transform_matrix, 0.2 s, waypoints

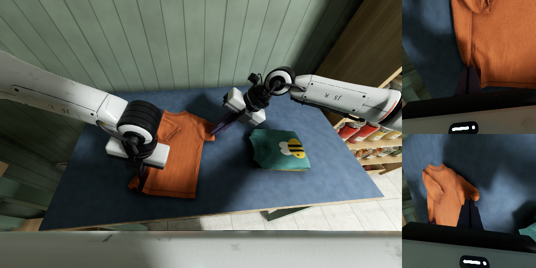R 480 -51 31, 4 55 -83, -17 -82 -55, 2. L 328 190 26, 4 33 -94, -11 -94 -33, 4. Base. Head 0 54. Camera 143 0 480, 58 0 -81, 0 -100 0
right matrix: 0.985 -0.168 0.037 0.480 -0.160 -0.817 0.554 -0.051 -0.063 -0.552 -0.832 0.031; gripper: 0.002
left matrix: 0.993 -0.108 0.039 0.328 -0.115 -0.937 0.330 0.190 0.001 -0.332 -0.943 0.026; gripper: 0.004
base: 0.000 0.000 0.000
head: -0.002 0.950

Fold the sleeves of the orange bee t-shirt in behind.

right matrix: 0.985 -0.168 0.037 0.480 -0.160 -0.816 0.555 -0.051 -0.063 -0.553 -0.831 0.031; gripper: 0.000
left matrix: 0.993 -0.109 0.040 0.328 -0.116 -0.937 0.330 0.192 0.001 -0.333 -0.943 0.031; gripper: 0.000
